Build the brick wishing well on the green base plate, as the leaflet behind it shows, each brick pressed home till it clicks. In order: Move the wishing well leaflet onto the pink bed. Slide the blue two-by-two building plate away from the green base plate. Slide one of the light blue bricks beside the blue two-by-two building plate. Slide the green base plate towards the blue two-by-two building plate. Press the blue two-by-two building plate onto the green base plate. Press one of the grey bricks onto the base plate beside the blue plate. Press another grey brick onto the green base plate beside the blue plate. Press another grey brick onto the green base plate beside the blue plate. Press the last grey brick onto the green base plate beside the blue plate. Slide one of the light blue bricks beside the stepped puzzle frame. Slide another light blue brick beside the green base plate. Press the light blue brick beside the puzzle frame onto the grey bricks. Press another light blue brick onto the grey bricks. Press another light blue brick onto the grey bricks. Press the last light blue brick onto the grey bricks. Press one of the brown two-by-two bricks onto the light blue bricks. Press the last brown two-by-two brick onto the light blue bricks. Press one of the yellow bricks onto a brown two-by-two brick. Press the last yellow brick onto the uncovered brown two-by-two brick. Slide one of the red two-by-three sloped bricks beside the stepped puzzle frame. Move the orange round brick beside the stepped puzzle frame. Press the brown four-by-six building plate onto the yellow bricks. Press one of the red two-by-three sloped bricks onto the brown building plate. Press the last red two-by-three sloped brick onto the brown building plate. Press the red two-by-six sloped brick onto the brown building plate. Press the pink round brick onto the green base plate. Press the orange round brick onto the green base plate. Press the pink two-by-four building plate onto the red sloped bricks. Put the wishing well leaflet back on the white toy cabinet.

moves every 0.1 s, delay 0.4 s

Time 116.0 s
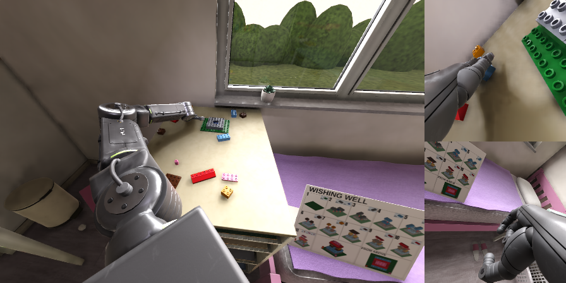C542 R642604185500600500573500568022t514515590i513563592m505537562r492534555l482533550e569564120 L467622424488598514506515401026t547413562i523378580m504370584r485378582l467397572e430559338 E555541

L500500471m501503504e485506485
L500499479i500502502m501503504e489507488
L500497487i500502503e493506492
L500493494e496501496
L500487498i500501501e497500497
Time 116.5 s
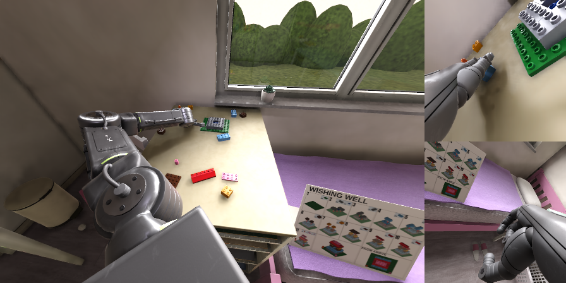C542 R642603185500600500573500568022t514515590i513563592m505537562r492534555l482533550e569564120 L468622410488598514506515401024t547413562i522380581m503371585r485378582l467397572e422561331 E555541

L500479500i500499499m500501501
L499470500i500498498m500498498
L499468500i500498498
L499471499
L500479499500501500500
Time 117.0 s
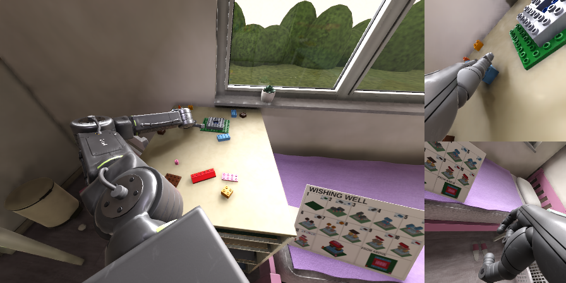C542 R642604185500600500573500568022t514515590i513563592m505537562r492534555l482533550e569564120 L468620406488598514506514401022t547413562i522382584m504373588r485378582l467397572e418563328 E555541

hold
hold
hold
hold
hold
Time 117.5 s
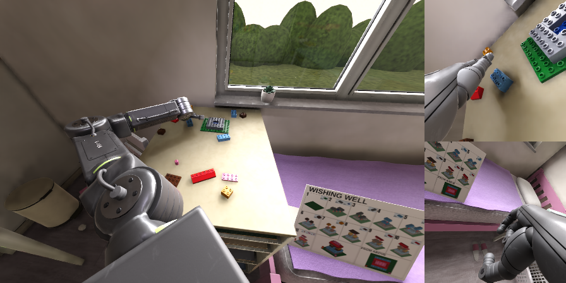C542 R642604185500600500573500568022t514515590i513563592m505537562r492534555l482533550e569564120 L468608406489598513505514401024t547413562i522379582m504372586r485378582l467397572e417563326 E555541

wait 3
Lt502502501i499501501m499501500
Lt516516510i497508508m499519514r500507506l500501501
Lt518540525i493519516m499559518r502539520l501514510
Lt500564537i492526519m501584490r504576505l508550513
Lt464576533i494523514m502568465r505576471l514566488
Lt451561518m502532463r505547457l512551469
Lt464536504l510521469
Lt484517498m500502494l505503486
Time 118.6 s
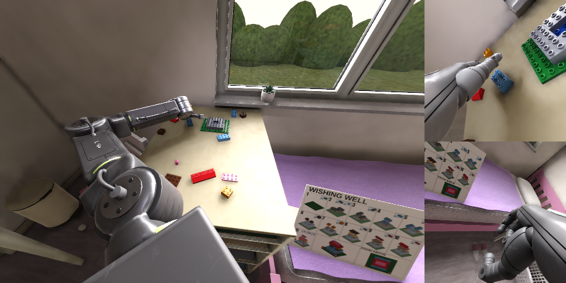C542 R642604185500600500573500568022t514515590i513563592m505537562r492534555l482533550e569564120 L468608406489598513505514401023t561427572i519388590m503395602r486390592l467401575e417563326 E555541

Lt492507498m500501495r500500495l502500495
L496498505499499500500t495495500i500506502l501499496
L490494514498499499500t497489497i500511499
L482492528494498499500t499489495i500512496
L473492542489496499500t500490489i500511489
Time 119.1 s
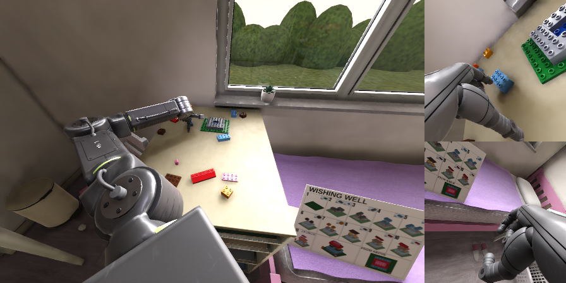C542 R642604185500600500573500568022t514515590i513563592m505537562r492534555l482533550e569564120 L468608406489598513505514401057t519506605i513410604m505463567r492466559l481468555e417563326 E555541

L466496552485494499500t500490489i500510488
L463501558483493498500t500489492i500510492
L466505553485494498500t499498499i500499500
L472508543489495499500t499498499i500501500m500500499r500500499l500500499
L481506528t500497498i500500498m500499500r500499500l500501500
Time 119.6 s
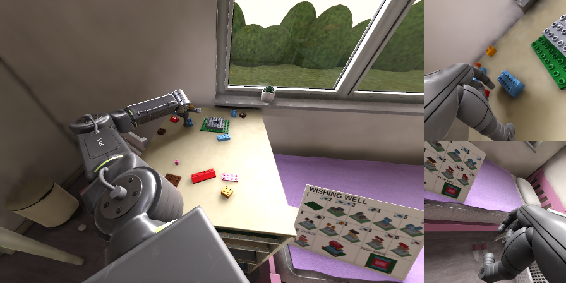C542 R642604185500600500573500568022t514515590i513563592m505537562r492534555l482533550e569564120 L464606412489599508507509401041t513498601i513424602m505464562r492466555l482467550e420561330 E555541

L490503514499498500500i500505497m500500499r500500499l500500499
L495500505t501494498i501507497m500500498r500500498l500500498
Lt500492498i501509497m500500497l501500498
Lt500493499i501508498r500500498l501500498
Lt500504501i500498502m500500502r500500502l500500502
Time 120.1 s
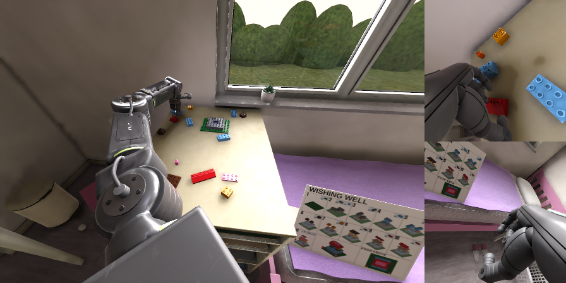C542 R642604184500600500573500568022t514515590i513563592m505537562r492534555l482533550e569564120 L451608432492598485515486402028t513489592i513432593m505464562r492466555l482467550e442555344 E555541

Lt503505502i499494503m500500504r500500502l500500502
Lt523492504i499482507m500499516r500501508l500501502
Lt539471497i501461503m498474540r499495527l500501512
Lt540454484i504453495m498430536r495461545l494482534
Lt519447473i508459485m499413508r494417524l484446532
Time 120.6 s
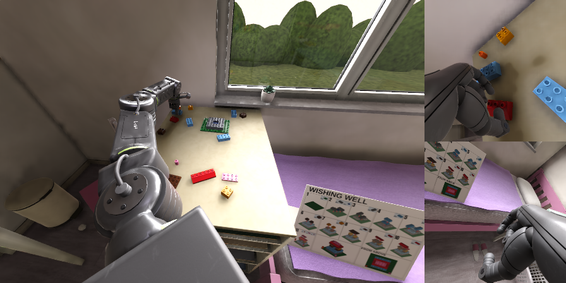C542 R642604185500600500573500568022t514515590i513563592m505537562r492534555l482533550e569564120 L449609435492598485516486402014t513480589i514442590m505463560r492466553l482467548e444555345 E555541

Lt496454472i507481490m501434485r495423503l482434511
Lt490473482i505491492l489449489
Lt490487491m500491492l498480489
Lt493496499m500497497r500493493l501493494
L500504499t496497500r499494494l501496496
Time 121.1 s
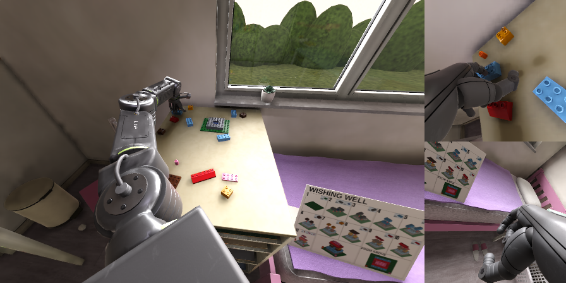C542 R642604185500600500573500568022t514515590i513563592m505537562r492534555l482533550e569564120 L449609435492598485516486402031t558450585i516394593m502419607r491448596l481461575e444555345 E555541

L500512499l500496496
L501518499t499500501
L500521499t501501501m500500499
L500517499t500500501
Lm500500499
